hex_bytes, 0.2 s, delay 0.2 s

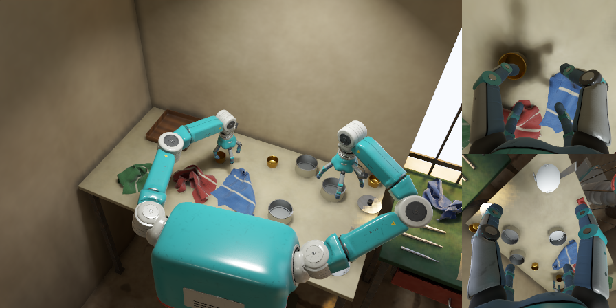R 377 1120 988, 0 100 0, -96 1 28, 126, tips 0 -73 123, 72 0 123, 0 72 123, -72 0 123. L -14 1377 1370, 4 100 7, 94 -6 33, 82, tips 0 48 124, 47 0 124, 0 -47 123, -47 0 123. Base. Camera 1460, 0 71 71, 100 0 0

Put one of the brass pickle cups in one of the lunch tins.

8008008008008008000008008008008008008008008008008008008008C379E81B7D082479C66C80088C81A94680084B8006C084B6CF80084B800800800
